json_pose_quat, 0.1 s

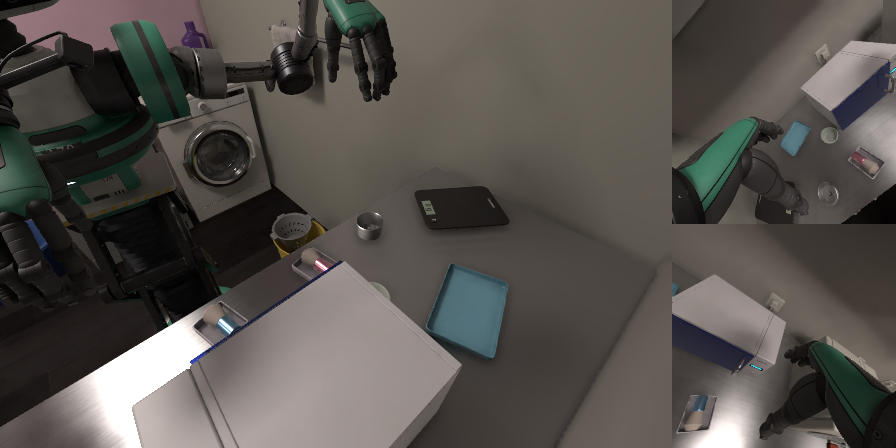R 470 48 335, 1 0 -100, 100 0 1, 96, tips 15 -12 123, 21 106 124, 4 106 125, -13 107 122, -28 104 102. L 370 476 398, 1 0 -100, -100 0 -1, 96, tips 15 12 123, 21 -106 124, 4 -106 125, -13 -107 122, -28 -104 102. Camera 818 186 568, -65 35 -68, 52 85 -6
{"right": {"position": [0.470, 0.048, 0.335], "rotation": [0.001, 0.708, 0.707, 0.002], "gripper": 0.096, "thumb": [0.015, -0.012, 0.123], "index": [0.021, 0.106, 0.124], "middle": [0.004, 0.106, 0.125], "ring": [-0.013, 0.107, 0.122], "little": [-0.028, 0.104, 0.102]}, "left": {"position": [0.370, 0.476, 0.398], "rotation": [0.003, -0.707, 0.707, -0.004], "gripper": 0.096, "thumb": [0.015, 0.012, 0.123], "index": [0.021, -0.106, 0.124], "middle": [0.004, -0.106, 0.125], "ring": [-0.013, -0.107, 0.122], "little": [-0.028, -0.104, 0.102]}}

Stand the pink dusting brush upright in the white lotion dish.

{"right": {"position": [0.472, 0.048, 0.337], "rotation": [0.002, 0.707, 0.707, -0.002]}, "left": {"position": [0.371, 0.476, 0.400], "rotation": [0.002, -0.707, 0.708, 0.001]}}
